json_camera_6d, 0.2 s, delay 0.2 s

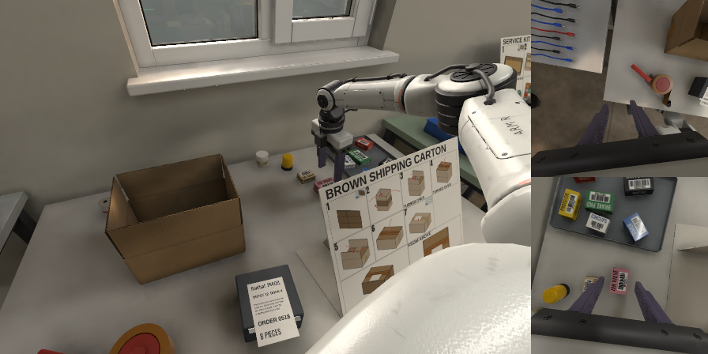R 206 -20 788, 16 70 70, 43 59 -69, 71. L -416 188 153, 0 76 65, 78 -41 48, 49. Base. Head -38 40. Camera 579, 0 -76 -65
{"right": {"position": [0.206, -0.020, 0.788], "rotation": [0.889, -0.408, 0.210, 0.431, 0.586, -0.687], "gripper": 0.071}, "left": {"position": [-0.416, 0.188, 0.153], "rotation": [-0.626, -0.505, 0.594, 0.779, -0.405, 0.478], "gripper": 0.049}, "base": [0.000, 0.000, 0.000], "head": [-0.659, 0.702]}

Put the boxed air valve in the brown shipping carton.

{"right": {"position": [0.205, 0.013, 0.816], "rotation": [0.888, -0.408, 0.211, 0.432, 0.585, -0.686], "gripper": 0.071}, "left": {"position": [-0.416, 0.187, 0.153], "rotation": [-0.626, -0.505, 0.594, 0.780, -0.405, 0.478], "gripper": 0.049}, "base": [0.000, 0.000, 0.000], "head": [-0.658, 0.701]}
